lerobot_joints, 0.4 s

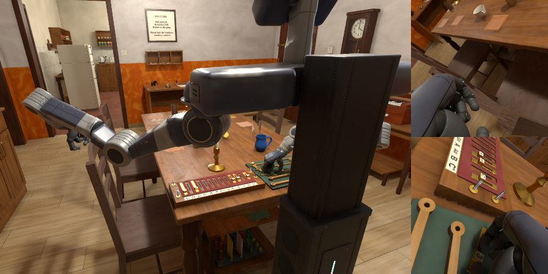R joints 77 61 -107 89 95 -54 -66, 412 -242 773, -1 0 -100, 34 94 0, 11, tips 17 29 106, 17 65 108, 7 44 74, -10 40 66, -21 39 59. L joints 51 72 11 42 28 -107 -73, 491 587 1013, 0 -1 -100, -88 47 0, 13, tips 17 -27 107, 17 -67 108, 6 -43 74, -10 -40 66, -21 -39 60. Torso joints 575. Base. Camera -449 394 1375, 88 -30 -36, -32 -95 -1
{"right_j1.pos": 77.0, "right_j2.pos": 60.7, "right_j3.pos": -107.5, "right_j4.pos": 88.5, "right_j5.pos": 94.8, "right_j6.pos": -54.1, "right_j7.pos": -65.7, "right_grip.pos": 11, "right_thumb_x.pos": 17.4, "right_thumb_y.pos": 28.9, "right_thumb_z.pos": 106.2, "right_index_x.pos": 17.5, "right_index_y.pos": 65.3, "right_index_z.pos": 107.5, "right_middle_x.pos": 6.6, "right_middle_y.pos": 43.6, "right_middle_z.pos": 73.7, "right_ring_x.pos": -10.2, "right_ring_y.pos": 40.1, "right_ring_z.pos": 65.6, "right_little_x.pos": -21.1, "right_little_y.pos": 38.8, "right_little_z.pos": 59.3, "left_j1.pos": 50.8, "left_j2.pos": 72.2, "left_j3.pos": 10.8, "left_j4.pos": 41.9, "left_j5.pos": 27.9, "left_j6.pos": -106.8, "left_j7.pos": -72.9, "left_grip.pos": 14, "left_thumb_x.pos": 17.2, "left_thumb_y.pos": -27.0, "left_thumb_z.pos": 106.7, "left_index_x.pos": 17.3, "left_index_y.pos": -66.8, "left_index_z.pos": 108.0, "left_middle_x.pos": 6.2, "left_middle_y.pos": -43.3, "left_middle_z.pos": 74.2, "left_ring_x.pos": -9.8, "left_ring_y.pos": -40.4, "left_ring_z.pos": 66.3, "left_little_x.pos": -21.4, "left_little_y.pos": -38.9, "left_little_z.pos": 59.9, "t1.pos": 574.6, "forward.pos": 0.0, "left.pos": 0.0, "turn_left.pos": 0.0}

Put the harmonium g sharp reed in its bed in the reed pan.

{"right_j1.pos": 77.0, "right_j2.pos": 60.2, "right_j3.pos": -107.6, "right_j4.pos": 87.9, "right_j5.pos": 94.6, "right_j6.pos": -53.9, "right_j7.pos": -66.3, "right_grip.pos": 4, "right_thumb_x.pos": 17.4, "right_thumb_y.pos": 32.6, "right_thumb_z.pos": 106.5, "right_index_x.pos": 17.8, "right_index_y.pos": 59.1, "right_index_z.pos": 108.1, "right_middle_x.pos": 6.6, "right_middle_y.pos": 43.7, "right_middle_z.pos": 74.3, "right_ring_x.pos": -9.8, "right_ring_y.pos": 40.1, "right_ring_z.pos": 65.9, "right_little_x.pos": -21.6, "right_little_y.pos": 38.8, "right_little_z.pos": 59.3, "left_j1.pos": 50.8, "left_j2.pos": 72.2, "left_j3.pos": 10.8, "left_j4.pos": 41.9, "left_j5.pos": 27.9, "left_j6.pos": -106.8, "left_j7.pos": -72.9, "left_grip.pos": 14, "left_thumb_x.pos": 17.2, "left_thumb_y.pos": -26.8, "left_thumb_z.pos": 106.8, "left_index_x.pos": 16.8, "left_index_y.pos": -66.9, "left_index_z.pos": 108.3, "left_middle_x.pos": 6.2, "left_middle_y.pos": -43.7, "left_middle_z.pos": 73.9, "left_ring_x.pos": -9.8, "left_ring_y.pos": -40.4, "left_ring_z.pos": 66.3, "left_little_x.pos": -21.1, "left_little_y.pos": -38.9, "left_little_z.pos": 60.1, "t1.pos": 574.6, "forward.pos": 0.0, "left.pos": 0.0, "turn_left.pos": 0.0}
